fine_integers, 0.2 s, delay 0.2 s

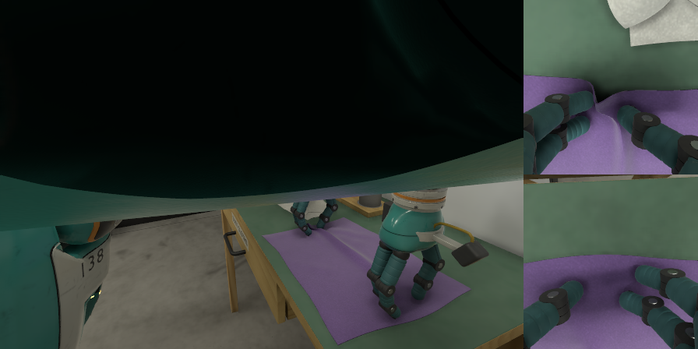R 557 -172 877, -1 0 -100, -100 0 1, 35, tips 0 -31 146, 12 28 146, -12 14 147. L 557 69 878, -2 1 -100, 100 0 -2, 20, tips 0 14 145, 12 -22 147, -12 -25 147. Base. Camera 273 -384 1160, 31 91 -28, 94 -34 -5
55690,-17236,87746,22208,-22100,-47,3522,0,-3137,14577,1152,2760,14645,-1151,1430,14658,55742,6857,87757,-22048,-22117,91,2009,0,1406,14528,1152,-2152,14672,-1152,-2475,14733,0,0,0

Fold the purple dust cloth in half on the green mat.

55684,-17280,87472,22190,-22064,-99,3047,0,-3014,14575,1152,2680,14619,-1151,644,14686,55961,6903,87534,-22058,-22169,1,0,0,708,14574,1151,-1502,14658,-1151,-2272,14632,0,18,0
